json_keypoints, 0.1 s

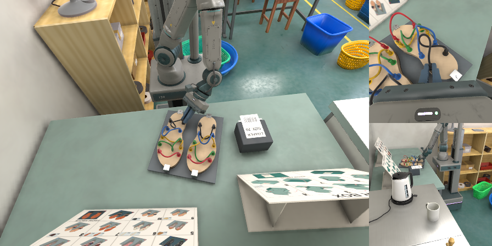R 402 52 851, 40 -60 -70, -84 -54 -2, 8. Camera 884 64 1516, -57 -2 -82, 8 99 -8
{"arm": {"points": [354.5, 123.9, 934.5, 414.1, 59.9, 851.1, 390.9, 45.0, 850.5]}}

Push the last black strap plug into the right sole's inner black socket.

{"arm": {"points": [355.6, 123.8, 927.3, 411.0, 58.0, 843.0, 394.2, 47.2, 842.7]}}
